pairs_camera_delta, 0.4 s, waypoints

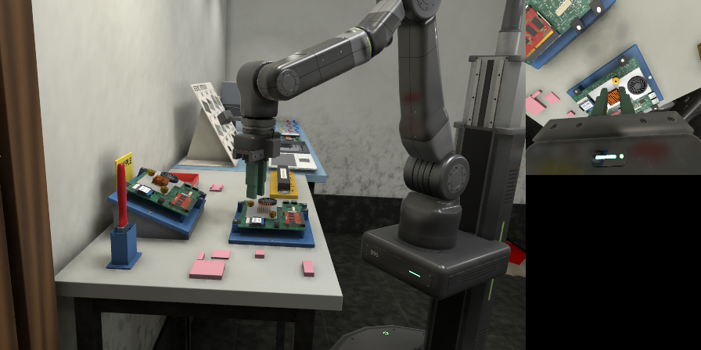R -15 33 863, -4 97 24, 50 -18 85, 20. Camera 309, 4 -97 -24

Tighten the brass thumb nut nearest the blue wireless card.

position x=-10 y=+6 z=+15 rotation rx=+1.1 ry=-26.9 rz=-6.7
